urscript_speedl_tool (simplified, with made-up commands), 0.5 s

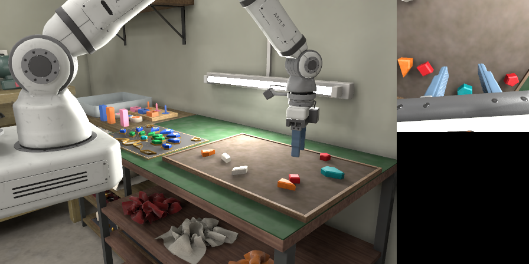R 260 286 829, 0 100 0, 47 0 88, 51. Base. Camera 355, -1 27 96, 100 3 0

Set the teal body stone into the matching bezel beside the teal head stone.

speedl(in_tool([-0.146, -0.003, 0.024, 0.01, -0.01, 0.17]), a=5)
rq_move(136)
set_base([0.000, 0.000, 0.000])
